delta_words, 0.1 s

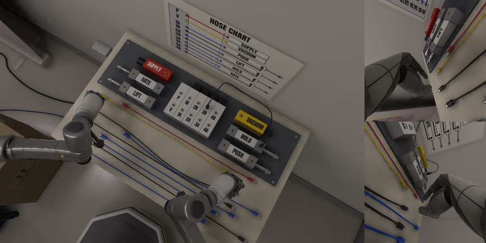R 186 1010 -5, 57 79 -22, 52 -14 84, 10, tips 15 32 134, 17 69 135, 7 47 80, -11 44 71. L -343 1009 312, -43 84 34, -49 10 -87, 9, tips 16 -32 134, 17 -69 135, 7 -47 80, -11 -43 71. Base. Camera 1087, 0 97 23, 100 0 0

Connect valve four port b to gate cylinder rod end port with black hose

R left 3 down 12 near 3 tipnear 3 ccw 1 close 1t500499500i500500500m500499500r500500500 L left 12 down 13 tipaway 3 cw 1 tipleft 4 close 1t500500500i500500500m500500500r499500500
